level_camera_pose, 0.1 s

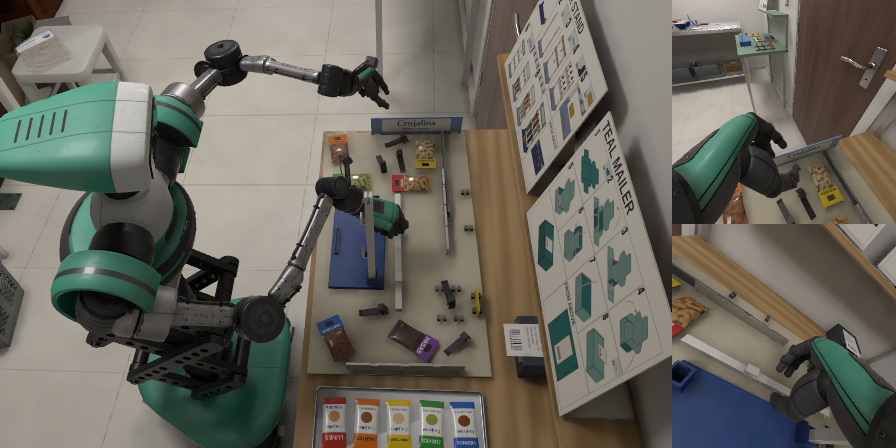R 38 1178 807, 8 100 3, 99 -8 -10, 30, tips 15 24 124, 24 69 125, 6 69 125, -10 40 66, -22 39 59. L 51 1046 1132, 58 82 -4, -7 0 -100, 22, tips 15 -21 124, 15 -73 126, 6 -43 74, -10 -40 66, -21 -39 60. Base. Camera 2079, -6 82 57, 100 7 0
R510795452508600503599492490030t500500500i500500500m500500500r500500500l500500500 L513761533558582496493500400022t500500500i500500500m500500500r500500500l500500500 B500500500

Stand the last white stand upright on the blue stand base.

R515800450501600500600499495030 Li500501500r500500499l500500499
